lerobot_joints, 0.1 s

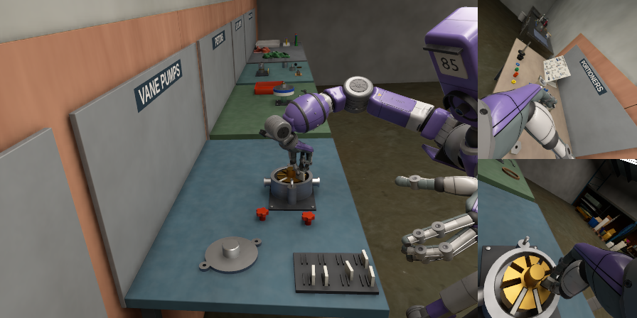R joints 143 30 -128 70 -69 111 -15, 526 -298 107, -5 2 -100, -73 -68 2, 4, tips 15 37 124, 24 55 126, 7 56 125, -10 42 57. L joints 115 109 -38 140 -111 80 -26, 400 406 397, 95 -20 -22, -14 -95 29, 96, tips 15 12 123, 21 -106 124, 4 -106 125, -13 -107 122. Torso joints 370. Base. Camera 572 873 698, 13 -90 -42, -99 -12 -6
{"right_j1.pos": 142.7, "right_j2.pos": 30.4, "right_j3.pos": -128.4, "right_j4.pos": 69.8, "right_j5.pos": -69.1, "right_j6.pos": 110.8, "right_j7.pos": -15.2, "right_grip.pos": 4, "right_thumb_x.pos": 15.0, "right_thumb_y.pos": 36.9, "right_thumb_z.pos": 124.4, "right_index_x.pos": 24.3, "right_index_y.pos": 55.0, "right_index_z.pos": 125.8, "right_middle_x.pos": 6.6, "right_middle_y.pos": 56.0, "right_middle_z.pos": 125.5, "right_ring_x.pos": -10.1, "right_ring_y.pos": 41.8, "right_ring_z.pos": 57.3, "left_j1.pos": 114.5, "left_j2.pos": 109.4, "left_j3.pos": -37.6, "left_j4.pos": 140.4, "left_j5.pos": -111.2, "left_j6.pos": 80.1, "left_j7.pos": -26.2, "left_grip.pos": 100, "left_thumb_x.pos": 15.0, "left_thumb_y.pos": 12.0, "left_thumb_z.pos": 123.1, "left_index_x.pos": 21.1, "left_index_y.pos": -105.6, "left_index_z.pos": 124.2, "left_middle_x.pos": 3.9, "left_middle_y.pos": -106.2, "left_middle_z.pos": 125.3, "left_ring_x.pos": -12.6, "left_ring_y.pos": -106.9, "left_ring_z.pos": 121.5, "t1.pos": 370.0, "forward.pos": 0.0, "left.pos": 0.0, "turn_left.pos": 0.0}

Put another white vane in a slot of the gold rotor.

{"right_j1.pos": 142.6, "right_j2.pos": 30.7, "right_j3.pos": -128.7, "right_j4.pos": 71.7, "right_j5.pos": -70.1, "right_j6.pos": 109.2, "right_j7.pos": -13.0, "right_grip.pos": 0, "right_thumb_x.pos": 16.6, "right_thumb_y.pos": 45.8, "right_thumb_z.pos": 121.7, "right_index_x.pos": 23.0, "right_index_y.pos": 49.9, "right_index_z.pos": 124.0, "right_middle_x.pos": 6.2, "right_middle_y.pos": 51.9, "right_middle_z.pos": 123.7, "right_ring_x.pos": -10.0, "right_ring_y.pos": 41.1, "right_ring_z.pos": 58.1, "left_j1.pos": 114.5, "left_j2.pos": 109.4, "left_j3.pos": -37.6, "left_j4.pos": 140.4, "left_j5.pos": -111.2, "left_j6.pos": 80.1, "left_j7.pos": -26.2, "left_grip.pos": 100, "left_thumb_x.pos": 15.0, "left_thumb_y.pos": 12.0, "left_thumb_z.pos": 123.1, "left_index_x.pos": 21.1, "left_index_y.pos": -105.6, "left_index_z.pos": 124.2, "left_middle_x.pos": 3.9, "left_middle_y.pos": -106.2, "left_middle_z.pos": 125.3, "left_ring_x.pos": -12.6, "left_ring_y.pos": -106.9, "left_ring_z.pos": 121.5, "t1.pos": 370.0, "forward.pos": -0.1, "left.pos": -0.2, "turn_left.pos": 0.0}
